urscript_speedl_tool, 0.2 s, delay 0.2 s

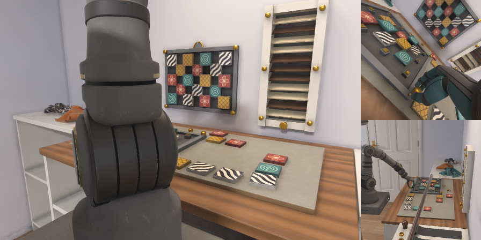R -66 200 639, 1 100 1, 55 -1 84, 13, tips 12 25 104, 18 50 105, 4 51 106. Base. Camera 270, 0 21 98, 100 1 0

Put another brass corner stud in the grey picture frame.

speedl(in_tool([0.002, 0.002, 0.032, 0.00, 0.00, 0.00]), a=5)
rq_move(255)
set_thumb([0.000, 0.000, 0.000])
set_index([0.000, 0.000, 0.000])
set_middle([0.000, 0.000, 0.000])
set_base([0.000, 0.000, 0.00])
